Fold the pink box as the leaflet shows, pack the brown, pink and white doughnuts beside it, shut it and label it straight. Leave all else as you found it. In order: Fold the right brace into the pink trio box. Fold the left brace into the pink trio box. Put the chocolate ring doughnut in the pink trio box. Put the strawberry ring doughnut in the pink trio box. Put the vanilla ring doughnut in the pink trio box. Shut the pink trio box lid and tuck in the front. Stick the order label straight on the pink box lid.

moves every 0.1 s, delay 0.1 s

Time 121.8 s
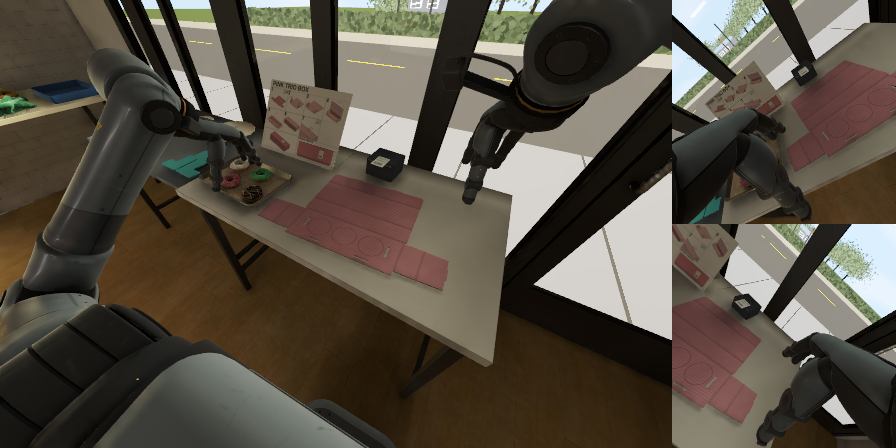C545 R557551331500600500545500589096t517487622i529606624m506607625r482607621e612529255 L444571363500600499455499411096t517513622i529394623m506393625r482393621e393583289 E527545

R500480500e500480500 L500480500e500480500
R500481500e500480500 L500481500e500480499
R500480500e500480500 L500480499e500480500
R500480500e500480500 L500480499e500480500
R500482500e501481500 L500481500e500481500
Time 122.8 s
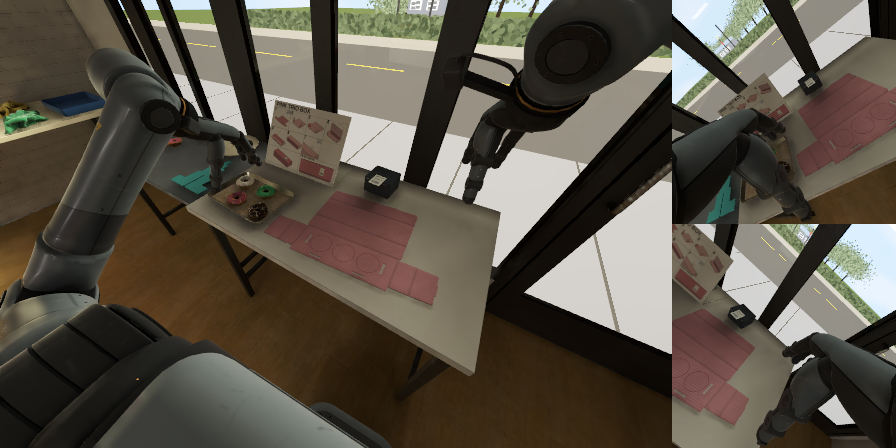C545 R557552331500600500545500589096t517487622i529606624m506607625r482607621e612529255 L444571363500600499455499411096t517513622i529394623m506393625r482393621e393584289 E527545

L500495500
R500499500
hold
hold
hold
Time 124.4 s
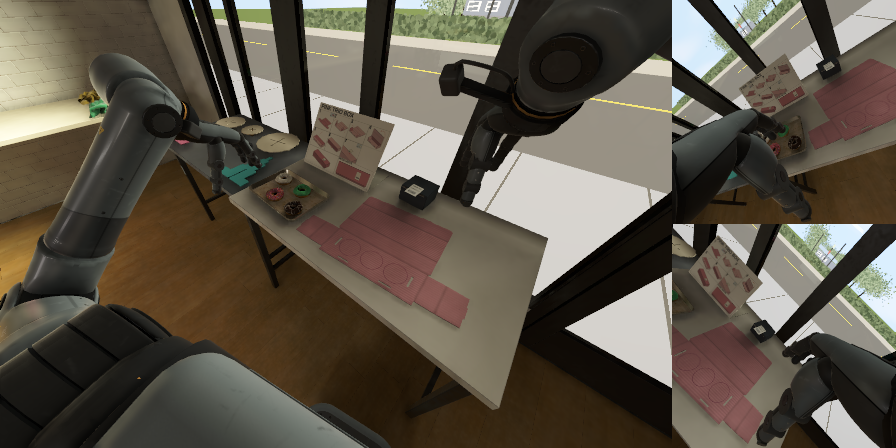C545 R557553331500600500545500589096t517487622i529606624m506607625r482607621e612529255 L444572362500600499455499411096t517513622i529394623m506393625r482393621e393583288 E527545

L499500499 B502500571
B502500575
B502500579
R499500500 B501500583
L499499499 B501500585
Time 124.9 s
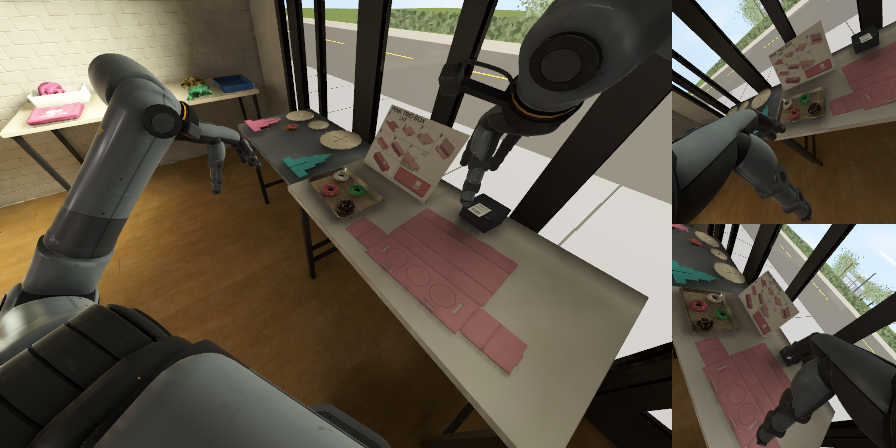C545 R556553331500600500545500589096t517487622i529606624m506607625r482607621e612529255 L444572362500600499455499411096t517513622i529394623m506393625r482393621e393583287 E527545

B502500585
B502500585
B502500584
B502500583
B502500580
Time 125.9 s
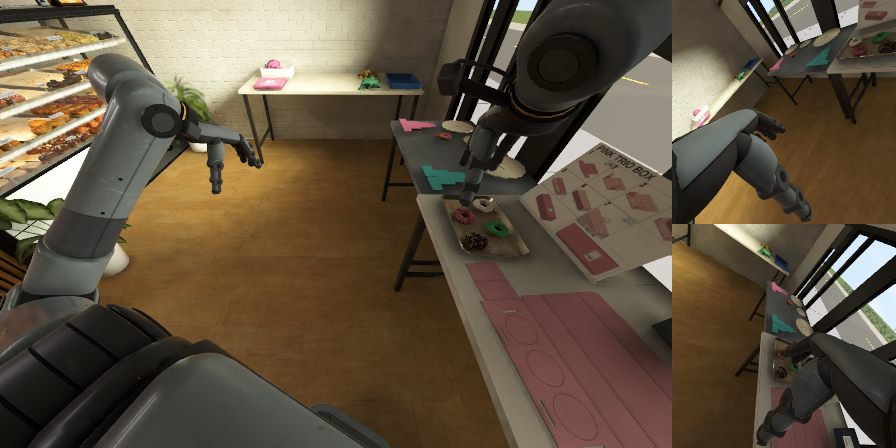C545 R556553331500600500545500589096t517487622i529606624m506607625r482607621e612529255 L444572362500600499455499411096t517513622i529394623m506393625r482393621e393583288 E527545

B501500549
L501499500 B501500542
R501499499 L501499499 B501500534
B500500526
R502500500 L502500500 B500500518
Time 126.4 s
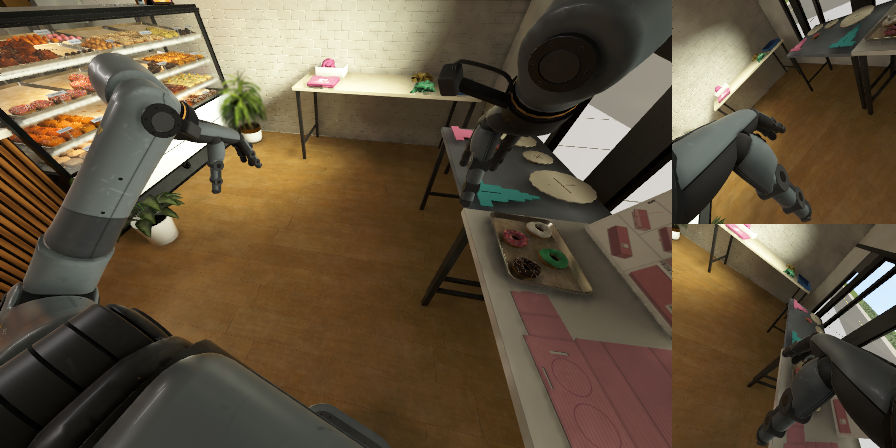C545 R556553331500600500545500589096t517487622i529606624m506607625r482607621e613529255 L444572362500600499455499411096t517513622i529394623m506393625r482393621e393583288 E527545

R502500499 L502500500 B500500510
B504500503
B514500500
B529500499
B543500499
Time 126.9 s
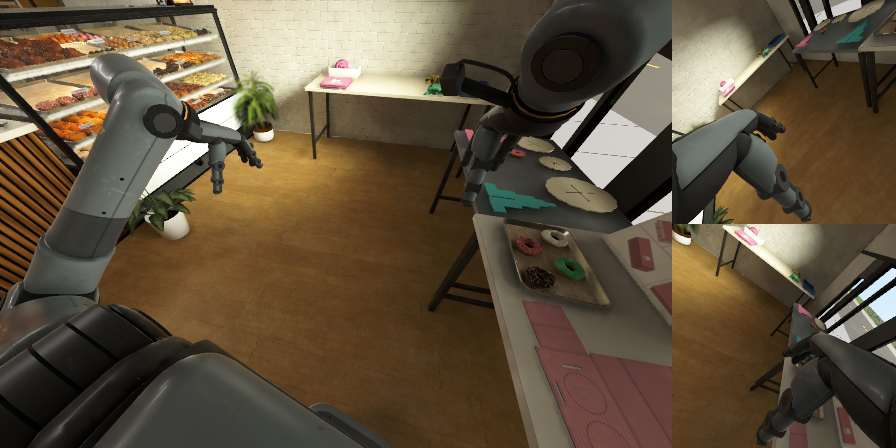C545 R557552331500600500545500589096t517487622i529606624m506607625r482607621e613529256 L444572363500600500455500411096t517513622i529394623m506393625r482393621e394583289 E527545

B553500500
B556500500
B554500501
B544500501
B532500501
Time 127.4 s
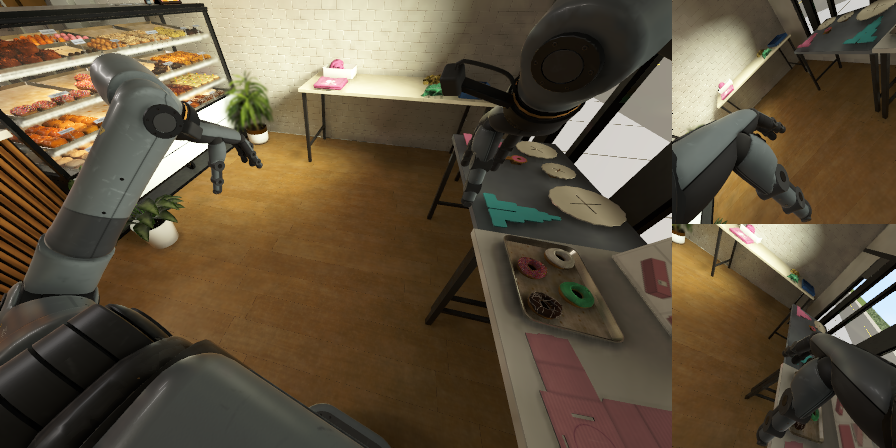C546 R557553331500600500545500589096t517487622i529606623m506607625r482607621e612529253 L444572362500600499455499411096t517513622i529394623m506393625r482393621e392583287 E527545

B516500500
B504500498
B499500492
B499500484
B500500475
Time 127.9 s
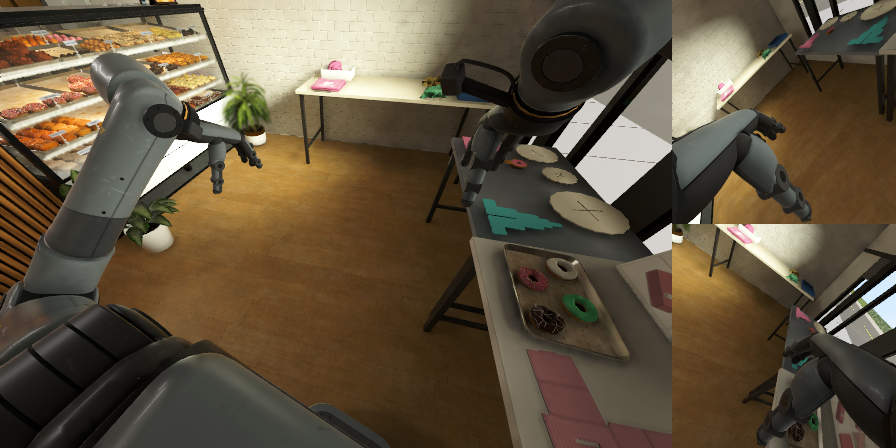C545 R557553331500600500545500589096t517487622i529606623m506607625r482607621e613529255 L444572363500600499455499411096t517513622i529394623m506393625r482393621e393583288 E527545

R503502502 L503501503 B500500468
R503501501 L503500502 B501500461
B501500456
B501500450
B501500445
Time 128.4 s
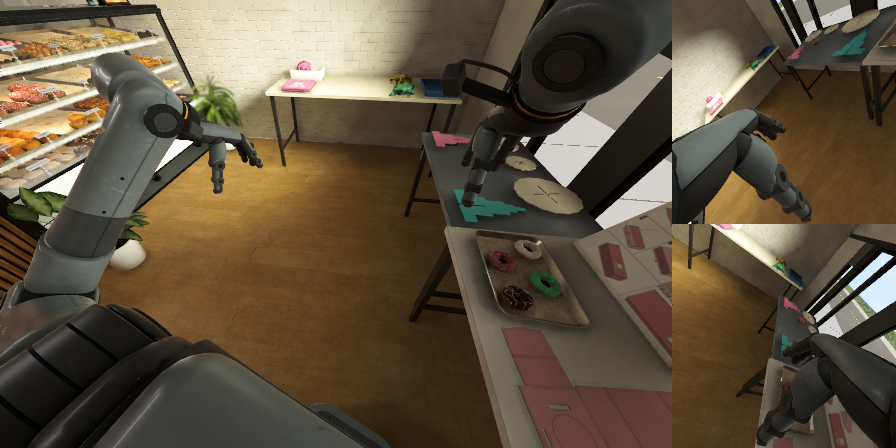C545 R557553331500600500545500589096t517487622i529606623m506607625r482607621e613529254 L444572363500600499455499411096t517513622i529394623m506393625r482393621e393583288 E527545

R501500500 L501500500 B501500439
B501500434
B501500429
L501499499 B501500425
B501500423
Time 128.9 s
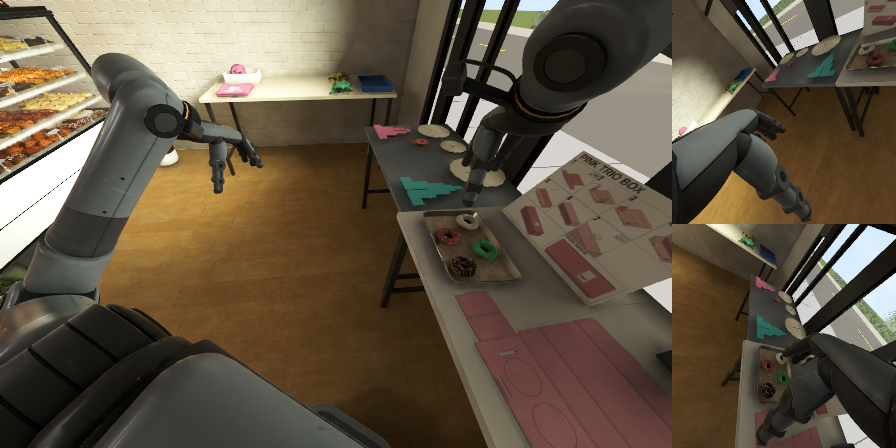C545 R557553331500600500545500589096t517487622i529606623m506607625r482607621e613529254 L445572363500600499455499411096t517513622i529394623m506393625r482393621e393583288 E527545

R500500499 B502500418
L501500500 B502500417
B501500415
B501500414
R500499498 B502500414
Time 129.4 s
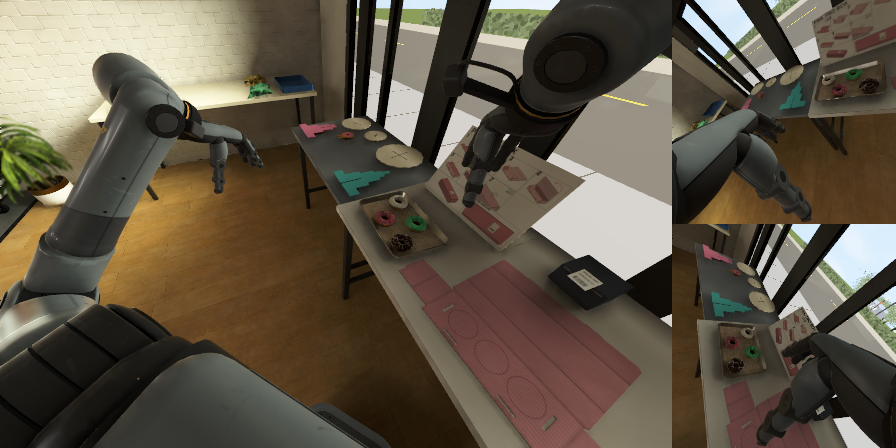C545 R557553331500600500545500589096t517487622i529606623m506607625r482607621e613529254 L445572363500600499455499411096t517513622i529394623m506393625r482393621e393583288 E527545

B502500415
B501500416
B501500418
B501500419
B501500423
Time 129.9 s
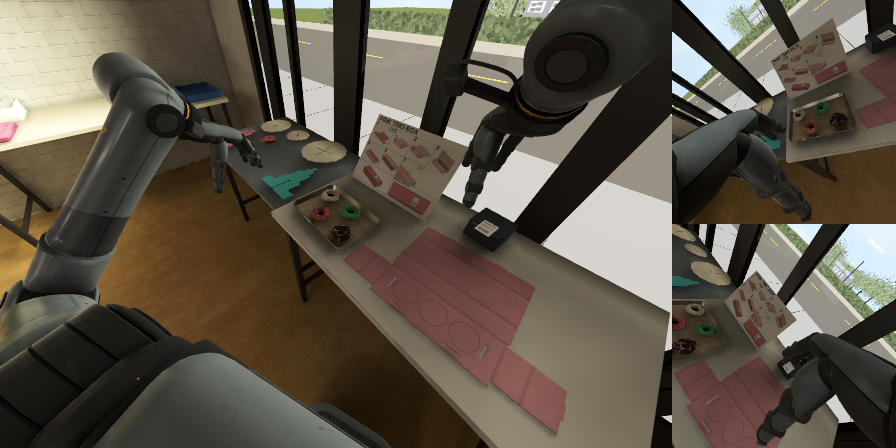C545 R557553331500600500545500589096t517487622i529606623m506607625r482607621e613529254 L445572363500600499455499411096t517513622i529394623m506393625r482393621e393583288 E527545

B501500426
B502500430
L499500500 B502500436
B501500441
B501500447
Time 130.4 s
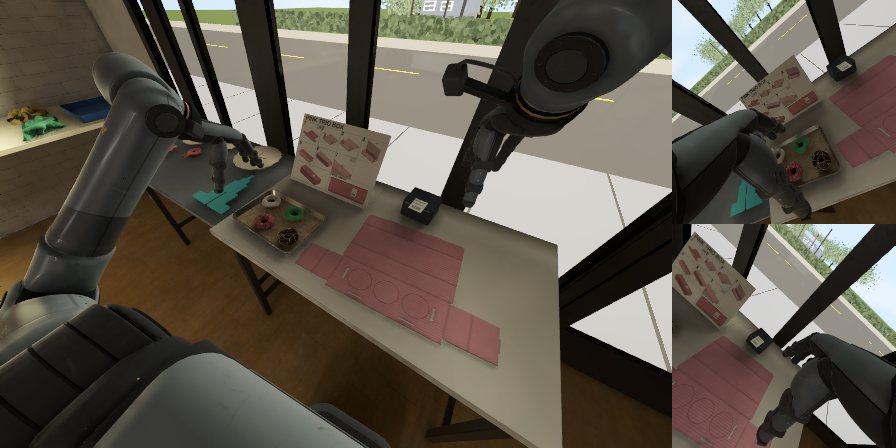C545 R557553331500600500545500589096t517487622i529606623m506607625r482607621e613529254 L445572363500600499455499411096t517513622i529394623m506393625r482393621e393583288 E527545

B501500453
R499500500 B501500458
R499500501 L499500500 B500500465
B500500472
L499500499 B500500480
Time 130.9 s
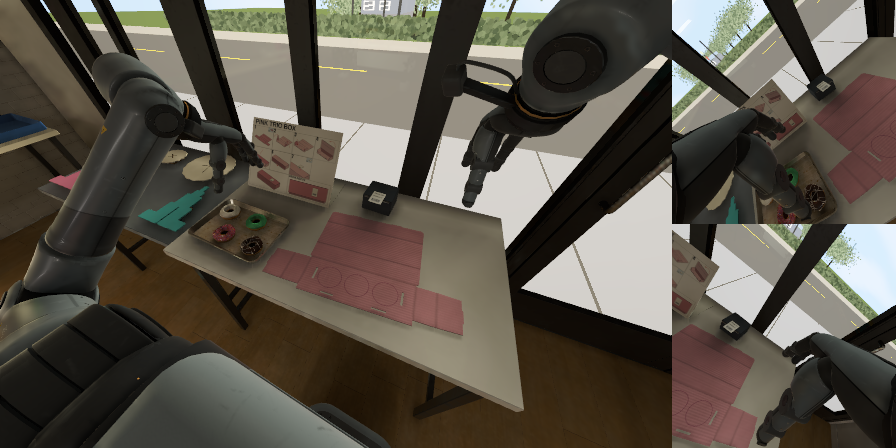C545 R557553331500600500545500589096t517487622i529606623m506607625r482607621e612529254 L445572363500600499455499411096t517513622i529394623m506393625r482393621e393583288 E527545

B501500487
R499500500 L498500499
R499500501
hold
hold
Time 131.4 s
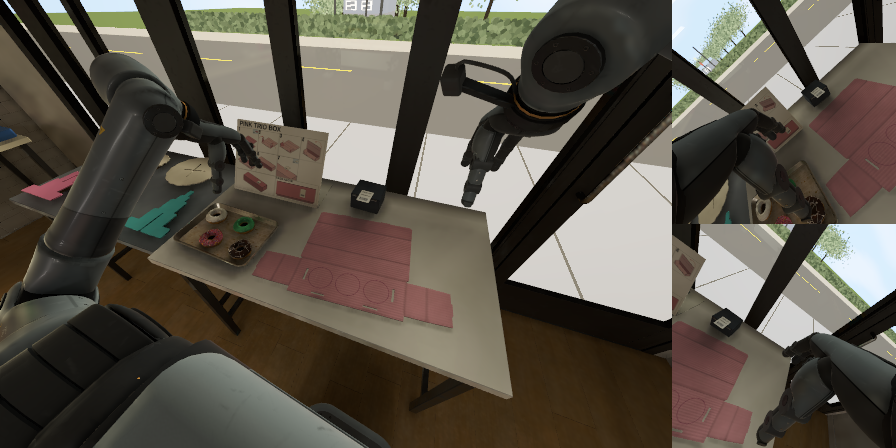C545 R557553331500600500545500589096t517487622i529606623m506607625r482607621e612529254 L444572362500600499455499411096t517513622i529394623m506393625r482393621e393583288 E527545

hold
hold
hold
E498505
E490525
E479552
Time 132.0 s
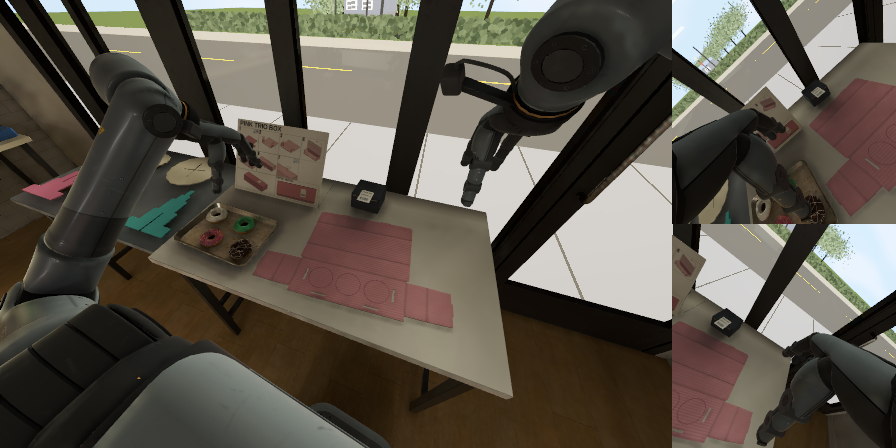C546 R557553331500600500545500589096t517487622i529606623m506607625r482607621e612529255 L444572362500600499455499411096t517513622i529394623m506393625r482393621e393583288 E526545

E471571
E472569
E481546
hold
hold
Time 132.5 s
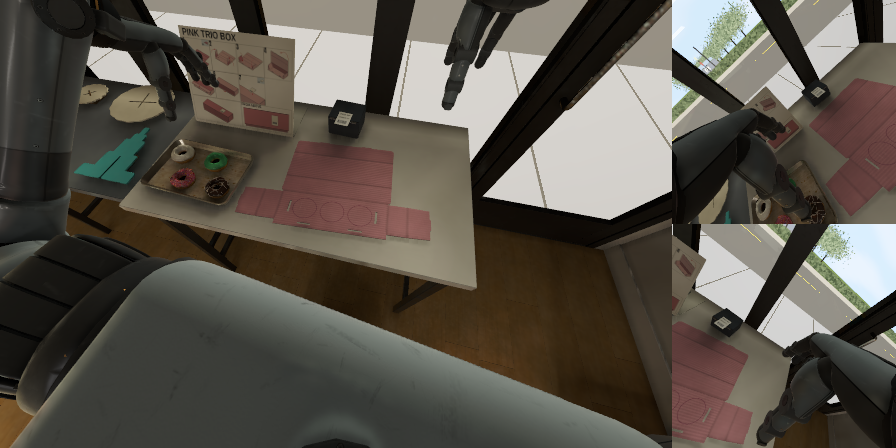C563 R545548341500600500534500594096t517487622i529606623m506607625r482607621e609524272 L429567359500600499466499406096t517513622i529394623m506393625r482393621e387578279 E520562

hold
hold
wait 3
R499501500500500501500
R495502499499499503500
R491504497498498506500
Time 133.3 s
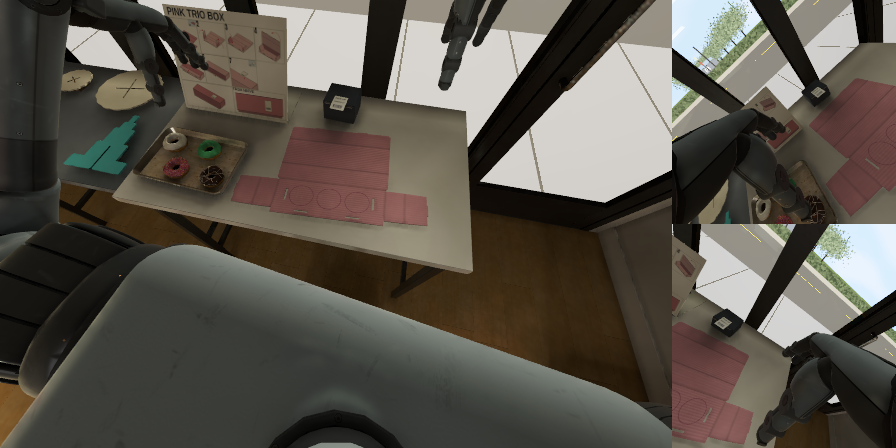C564 R543548342499600500533501594096t517487622i529606623m506607625r482607621e609524274 L428567359500600499467499406096t517513622i529394623m506393625r482393621e386578278 E519564

R487505496497497509500e502506500
R482506495496496513500e504506498
R478506493495496517500e504508498
R474505491494496520500e504512499
R471502490493496523500e504513499
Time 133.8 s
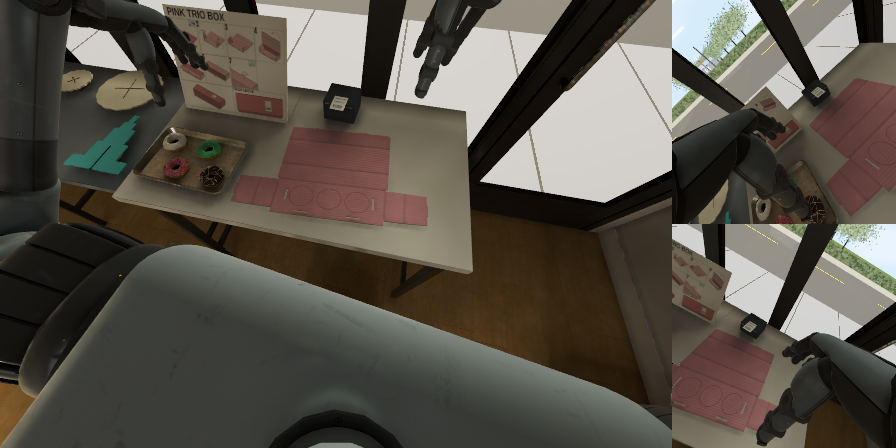C564 R533551339476597492525514596096t517487622i529606623m506607625r482607621e610527274 L428567359500600499467499406096t517513622i529394623m506393625r482393621e386578278 E519564

R468497489491497527500e505514498
R467491488490498531500e505515497
R467484488488499535500e506518496
R470475490486502538500e506521496
R476466494484504540500e506521495
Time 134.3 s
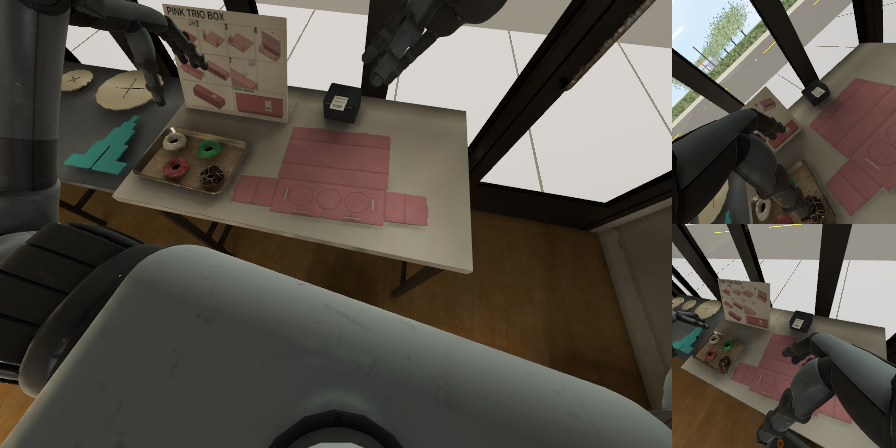C564 R513545333430567475506540591096t517487622i529606623m506607625r482607621e612534273 L428567359500600499467499406096t517513622i529394623m506393625r482393621e386578278 E519564

R483459500482506543500e507522493
R494453509480509545500e507525491
R508449518477512547500e506527491
R523450529474515548500e505526491
R536455540471517548500e505525489
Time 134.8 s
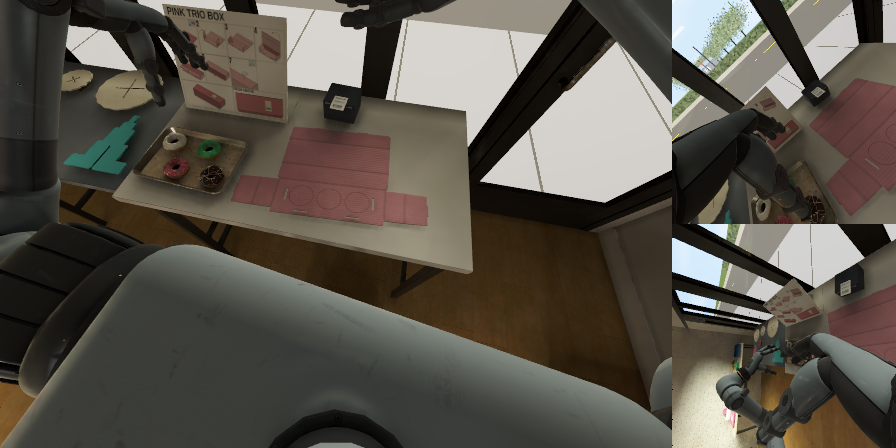C564 R509518337403486481476564573096t517487622i529606623m506607625r482607621e615547269 L428567359500600499467499406096t517513622i529394623m506393625r482393621e386578278 E519564

R541469546469518547500e504522490
R533486545468518542500e502517493
R528503546466518537500e500512497
R535516550464520536500e499512498
R549533554461523536500e500512496
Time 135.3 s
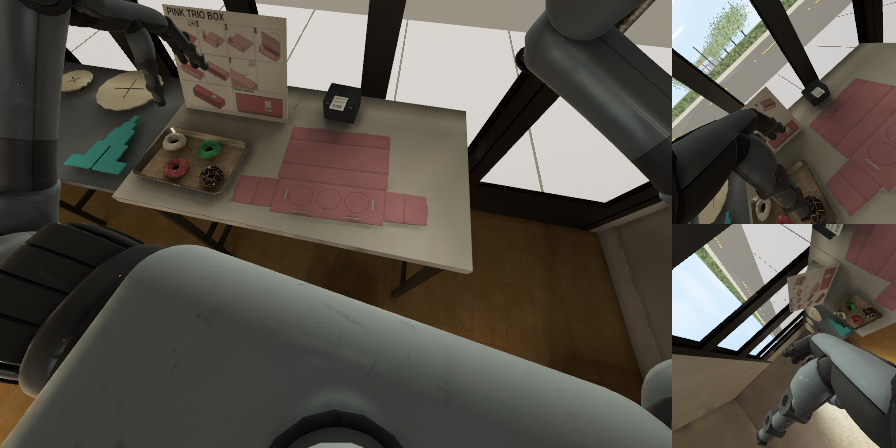C564 R529507364444427538444568547096t517487622i529606623m506607625r482607621e617556266 L428567359500600499467499406096t517513622i529394623m506393625r482393621e386578278 E519564

R557552552458524534500e500513495
R557572544456525531500e500512495
R550593531452524527500e500511495
R544603514451523524500e500512494
R541607499451522521500e501512492
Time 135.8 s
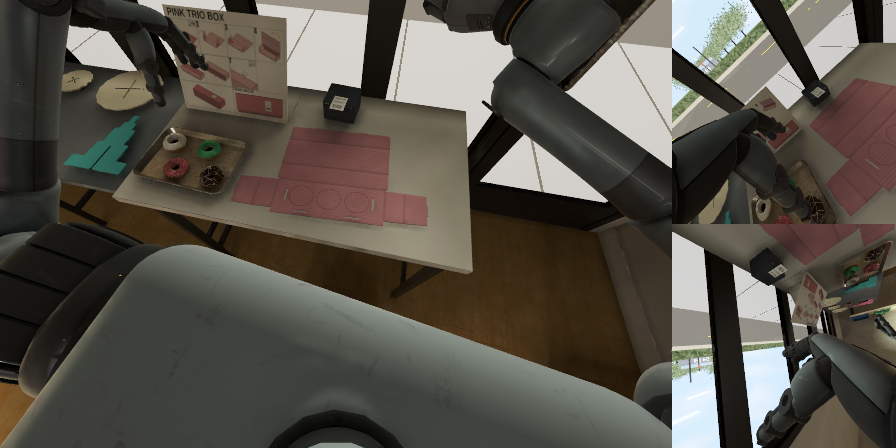C564 R560544387510470595423558527096t517487622i529606623m506607625r482607621e616562263 L428567359500600499467499406096t517513622i529394623m506393625r482393621e386578278 E519564

R544598487455520520500e501512491
R547583480460518521500e502513488
R545575473463516521500e503512486
R536567467465514521500e503510486
R525558462468511521500e502510486
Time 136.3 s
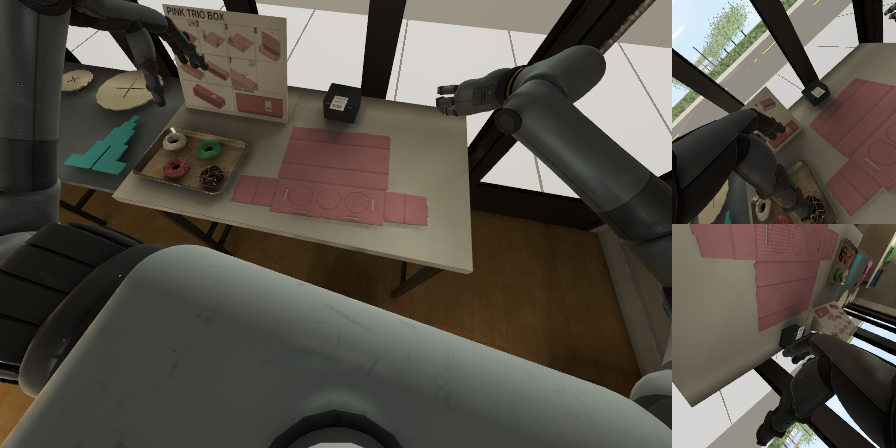C564 R584595377537550578410541515096t517487622i529606623m506607625r482607621e617569257 L428567359500600499467499406096t517513622i529394623m506393625r482393621e386578278 E519564

R516549458470509521500e501511486
R509540457472507520500e501510487
R504532459475504519500e501508489
R500525462478503518500e501507489
R498518464481502517500e501506489
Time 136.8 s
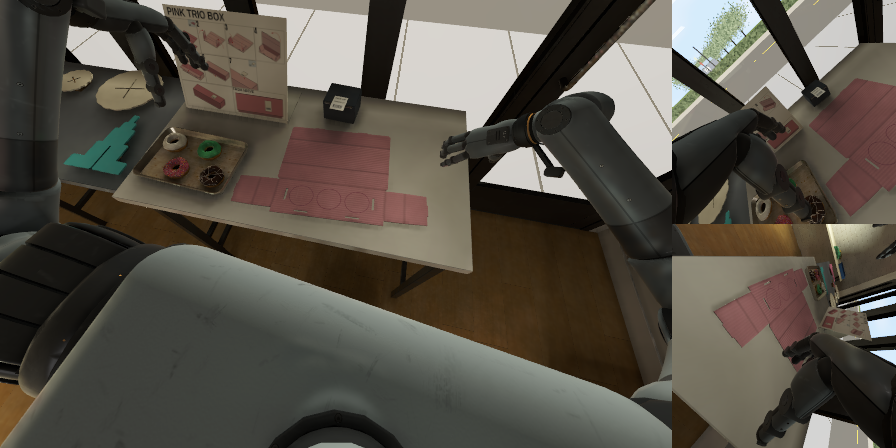C564 R589619352517592537402513513096t517487622i529606623m506607625r482607621e618575249 L428567359500600499467499406096t517513622i529394623m506393625r482393621e386578278 E519564

R496512467483501516500e500506490
R495506472486500514500
R495503476489499513500
R497502479491499511500
R498501484492500509500
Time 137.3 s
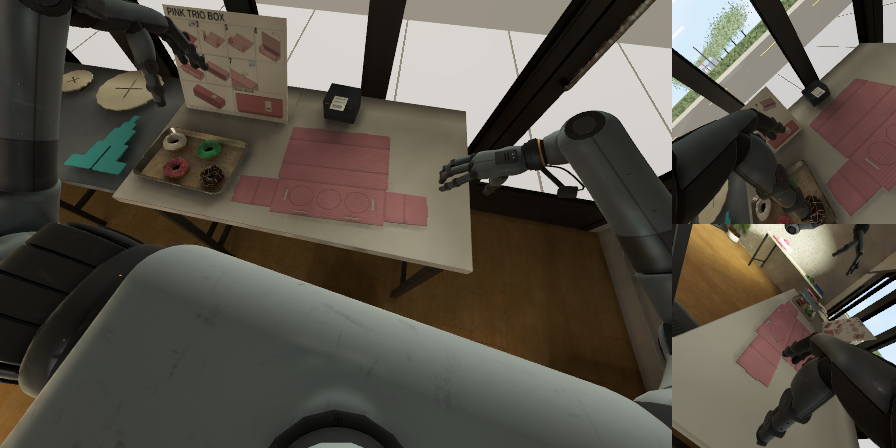C564 R586624335491599511402489514096t517487622i529606623m506607625r482607621e619578243 L428567359500600499467499406096t517513622i529394623m506393625r482393621e386578278 E519564

R498500488494500507500
R498499492496499505500
R499499496
R499500498499500501500
hold
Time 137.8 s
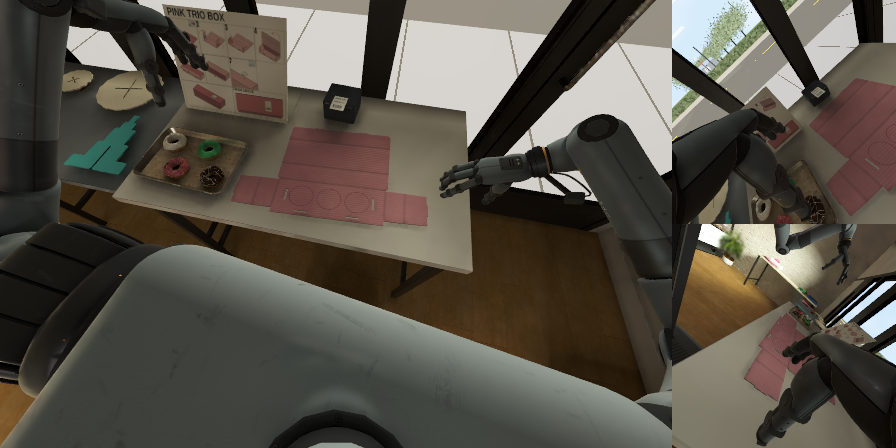C564 R585624330481598503403481514096t517487622i529606623m506607625r482607621e619579242 L428567359500600499467499406096t517513622i529394623m506393625r482393621e386578278 E519564

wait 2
Lm500502500
Lm500519499r501511501
Lm500544486r504542495
Li500501500m500555464r505563468
Lm500541458r504551450
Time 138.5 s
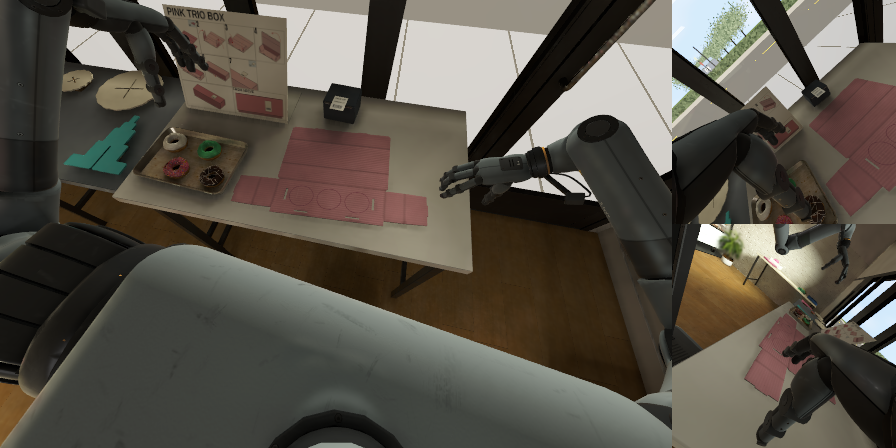C564 R585624330481598503403481514096t517487622i529606623m506607625r482607621e619579241 L428567359500600499467499406091t517513622i529394623m506416622r484410622e386578278 E519564

Lm500518469r501523457
Lr500504479
Lm500501494r500501493
Lm500500496r500499495
Rm500498500
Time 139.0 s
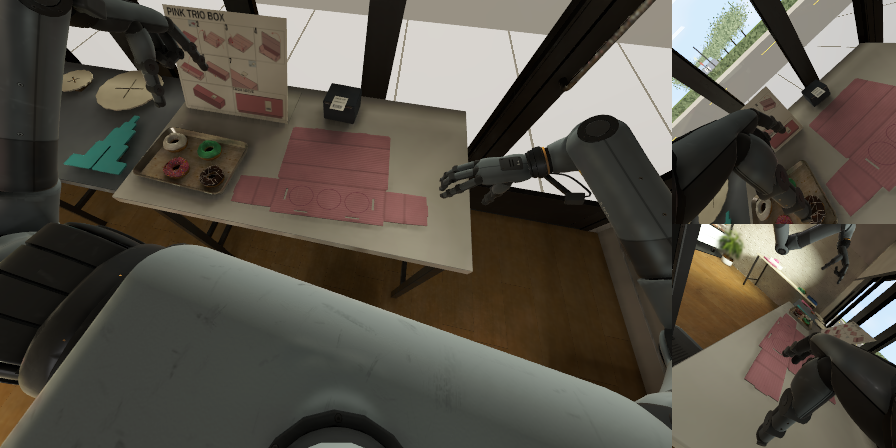C564 R585624330481598503403481514096t517487622i529606623m506607625r482607621e619579241 L428567359500600499467499406071t517513622i529395624m506456578r487461570e386578278 E519564

Rm500481499r501490501 Lr500499498
Rm500456486r504458495
Ri500499500m500445464r505437468
Rm500459458r504449449
Rm500482469r501477455
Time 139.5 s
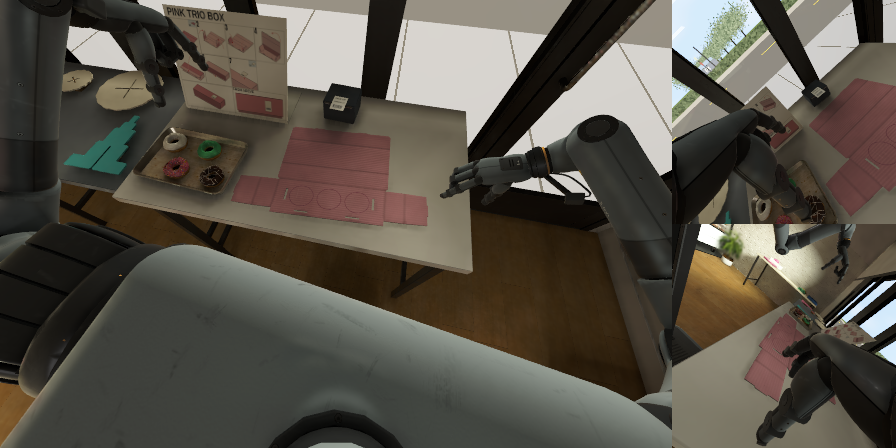C564 R585624330481598503403481514080t517487622i529605624m506562609r486563613e619579241 L428567359500600499467499406071t517513622i529395623m506456575r487460567e386578278 E519564

Rr500497477
Rm500498494r500500492
Ri500499501m500500496 Li500501501
R501510503t500506502i499489502 L503512503500499500500t500494502i499511502
R503526507t500511502i499483500 L508530509500497500500t500489502i498517500
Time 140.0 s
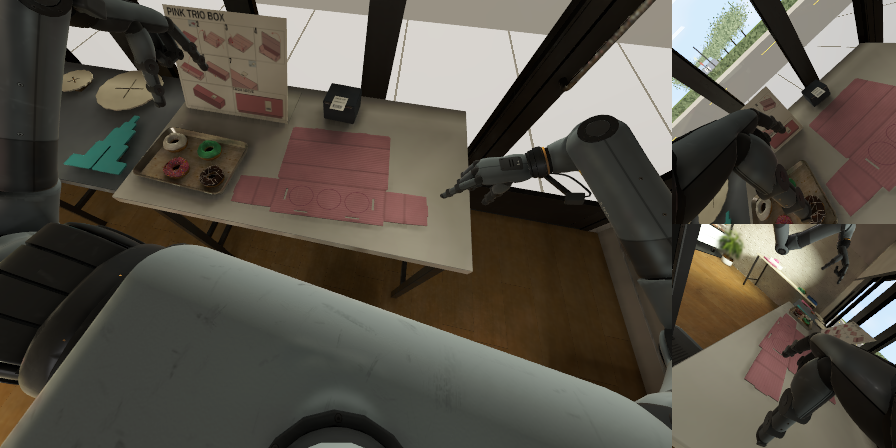C564 R585624330481598503403481514071t517487622i529605624m506543577r487540567e619579241 L428567359500600499467499406071t517513622i529395624m506456575r487460567e386578278 E519564

R505537510t500512501 L512543513501495500500t500488501
R506539511t500511499i499490492 L513546515501495500500t500489499i499509493
R504529507t500510494i500490486 L513546514501495500500t500490494
R501513502t500512487i499490487 L512546513501495500500t500493498i500505497m500500499
Rt500512486i499490492 L512545513501495500500t500486502i499513498m500500497r500500497
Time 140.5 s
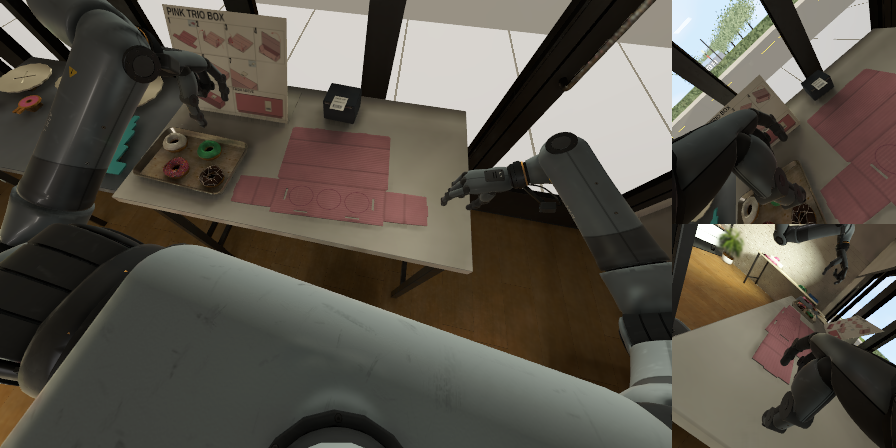C564 R587640334481598502403481514043t517504622i527582617m506544575r487540567e614585247 L433588365500600500475500403044t517496622i527415620m506456575r487460567e388583273 E519564

Rt500510489i500497497 L512545513502495499500t500501500i500499500m500501500r500501500
Rt500505495i500497499 L512545514502495499500t500499498i500499500m500500501r500500501
L512546514501495500500t500493497i500503499m500500499r500500499
Rt500502500 L512545514501495500500t500503497i500496500m500500501r500499500
Rt500506499i499495498m500500498r500501498 L512546513501495500500t500502500i500499500m500500501
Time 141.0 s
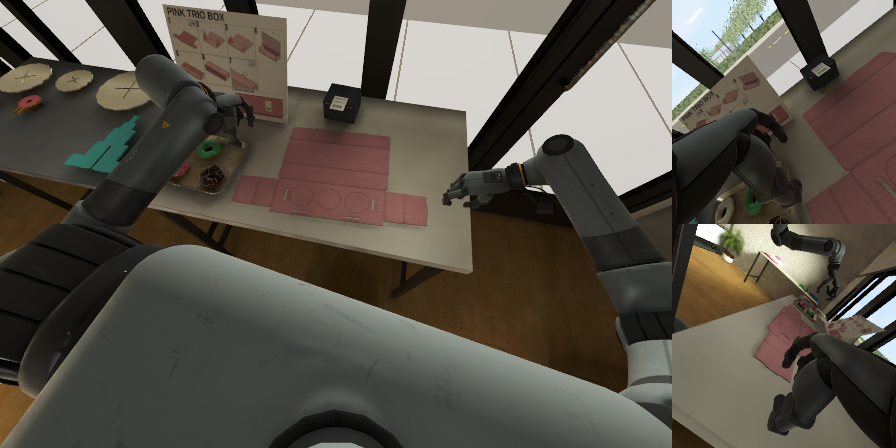C564 R587641334481598503403481514025t517518608i526573609m506544575r487540567e614585247 L440612372500600501484501401034t517488620i527420619m506456574r487460566e392589273 E519564

Rt500501500i500499500m500500499r500500499 L512545513501495500500t500497500i500504499m500500498r500500498
Rt500505499i499494499m500500498r500500498 L512545514501495500500t500503498i500497500m500499500r500500501
Rt500499500i500502501m500500501r500500501 L512545514502495500500m500500501
L512546513502495500500
L509534509501496500500
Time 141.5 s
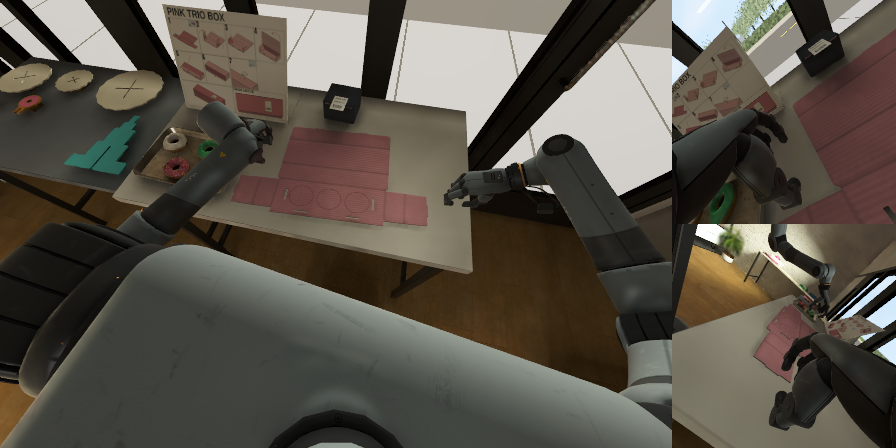C564 R587641334481598503403481514018t517522607i526569608m506544574r487540566e614585247 L447637380500600503493503400037t517491618i527417619m506456574r487459566e401599276 E519564

L504515504i500499500
hold
hold
hold
L500501501
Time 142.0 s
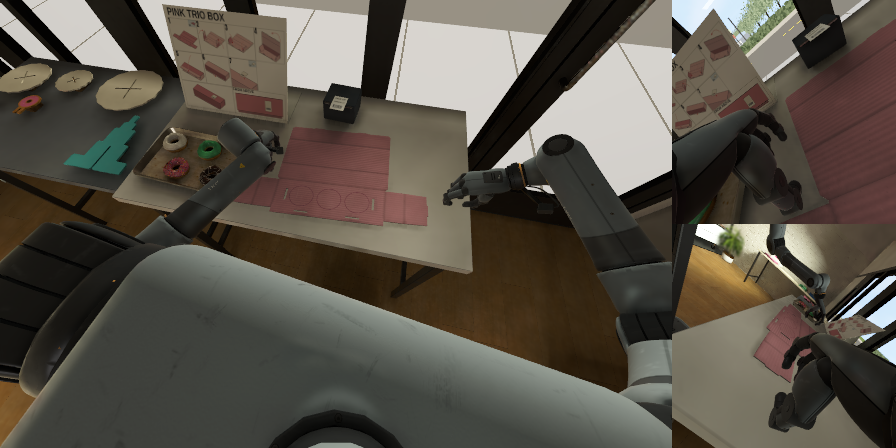C564 R587641334481598503403481514021t517520607i526572609m506544575r487540567e614585247 L449646382500600503496503400041t517493617i527415619m506456575r487459567e405602277 E519564

L500507500
L499513499
L499517499
L501515499
L509510498
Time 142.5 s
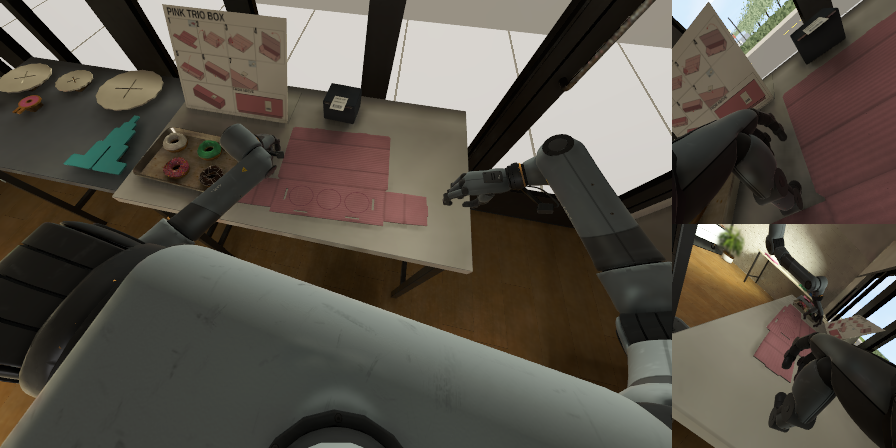C564 R587641334481598503403481514021t517520607i526572609m506544575r487540567e614585247 L449651382500600503496503400041t517493617i527415619m506456575r487459567e406603276 E519564

L517508496
R500501502 L523508496
L524507497t504502501
L524507496
R501500500 L524507496t505502502e510507502
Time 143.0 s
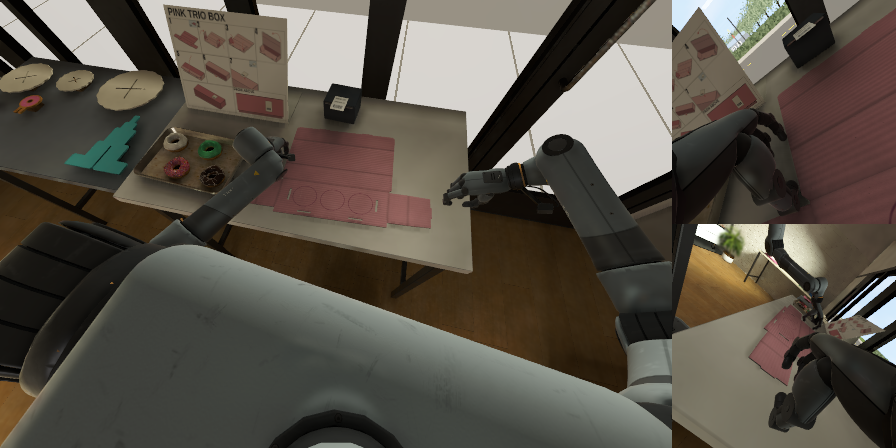C564 R587641334481598503403481514021t517520607i526572609m506544575r487540567e614585247 L457651381500600503496503400039t514491616i527415619m506456575r487459567e410606278 E519564

L524507495t505503502e510506502
L521505495t504499497i500503496
R500501502 L508492496500501499500t503492491i500508490
L495478497501505499500t501488491i499511491
R499499500 L486478494502513499500t500495500i500504500m500500499r500500499
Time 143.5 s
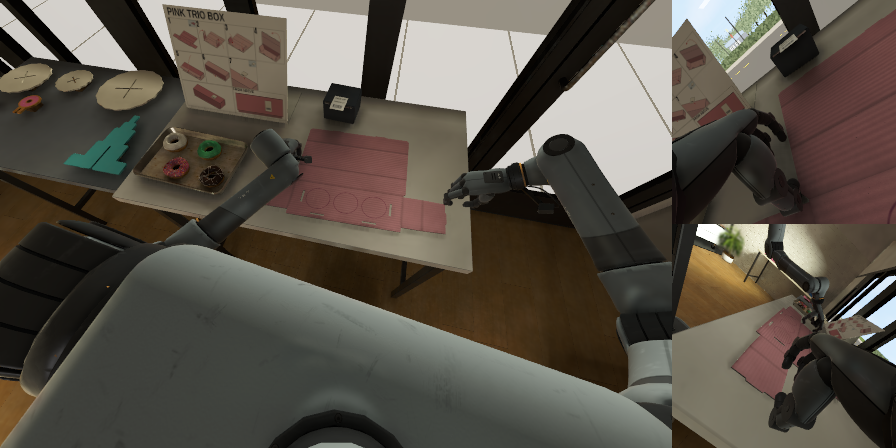C564 R587641334481598503403481514021t517520607i526572609m506544575r487540567e614585247 L466650379500600502495502400035t518489613i527419614m506456575r487459567e414608279 E519564

L485491489502520498500t500489498i499510497m500500497r500500497
L485498488502524498500t500498498i500503498m500500499r500501500
L486499489502524498500t500491495i499510494m500500499r500500499
L486500489501524498500t499502499i500498500m500500502r500500502
L486500488501525498500r500500501
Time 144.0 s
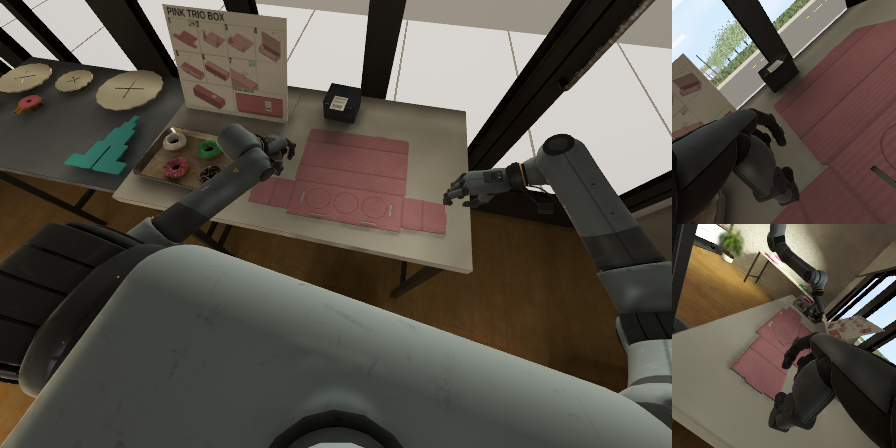C564 R587641334481598503403481514021t517520607i526572609m506544575r487540567e614585247 L459645374505600505461507408017t518477607i526431608m506456574r487460566e399597274 E519564

L485499488501525498500t500504501m500500501
L485499488501525498500
L485500488501524498500
L485501488501524498500
L485500489501524498500
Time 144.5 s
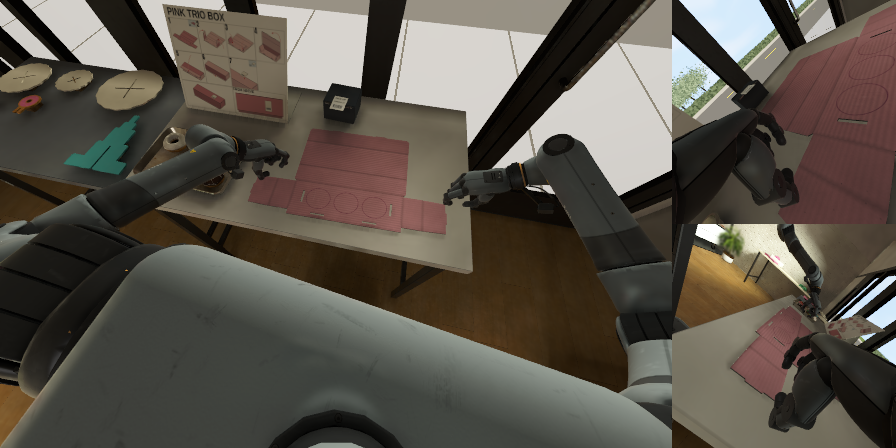C564 R587641334481598503403481514021t517520607i526572609m506544575r487540567e614585247 L451645368510599505425511435021t517479608i526428609m506456575r487460567e385576276 E519564

L485500489501525498500
L485500488501525498500
L486500488501525498500
L486500488501525498500
L486500488501525498500
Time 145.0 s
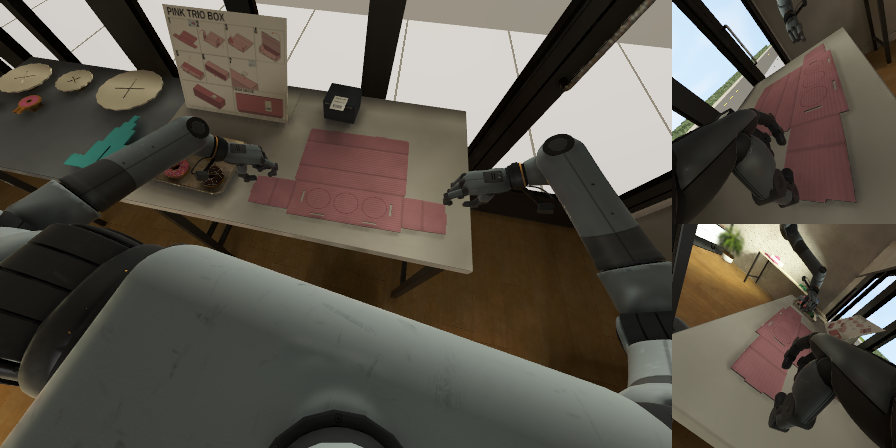C564 R587641334481598503403481514021t517520607i526572609m506544575r487540567e614585247 L443645361516599502405516474021t517479608i526428609m506456575r487460567e385574278 E519564

L486500488500525498500
L486500489500523499500
L491501493500515499500
L497501497
hold
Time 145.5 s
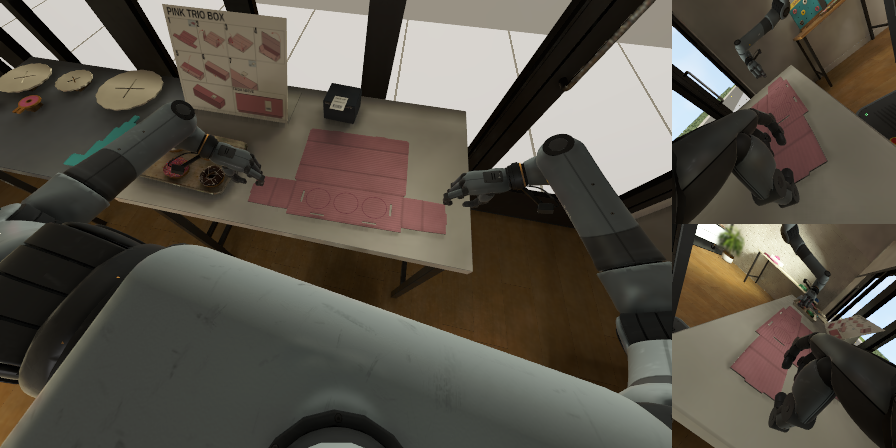C564 R587641334481598503403481514021t517520607i526572609m506544575r487540567e614585247 L437644356520598498403520514021t517479608i526428609m506456575r487460567e387577282 E519564

hold
R495510495500501500500 L500509501500502501500
R490520489500503500500 L499518503500503501500
R488524487500503500500 L499519503500503500500
R490523488501503500500 L500516502
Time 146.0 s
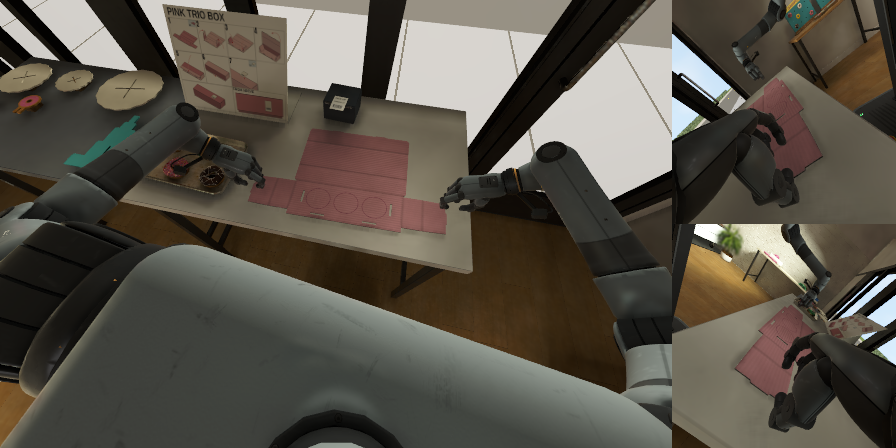C564 R585645332481598503403481516021t517520607i526572609m506544575r487540567e613587244 L437648356519598497403519517021t517479608i526428609m506456575r487460567e389579284 E519564

R493519492 L500513501
R497515497 L501510500
R499508500 L500507499
hold
R500503500499500500500t500500501 Lt500501501
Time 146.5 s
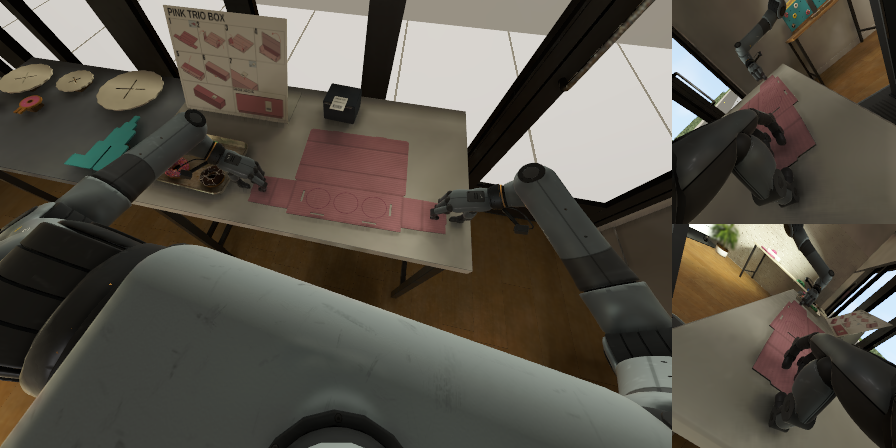C564 R582653329481598505404481518021t517520607i526572609m506544575r487540567e612590242 L436653358519598497404519518020t517479607i526428609m506456575r487460567e391582286 E519564

Lt500502502
L501505499
R497502501t500499502 L504504499
R494501502 L506503498t499502502
R492501502 L508502498t499502502
R492500501 L508500498
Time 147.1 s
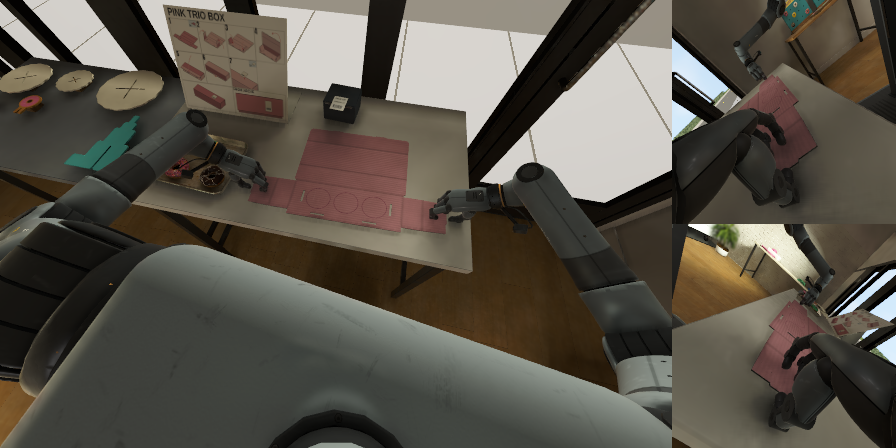C564 R581653329482598504404481519021t517520608i526572609m506544575r487540567e612590242 L438653357518598497403518518021t517480607i526428609m506456575r487460567e391582286 E519564

R494495501 L506495498
R494490501e504495499 L506490498
R494485501 L506485499t500498499e495492500
R493483501t500504498 L507483498t500496498
R490482501 L509483497t500495498
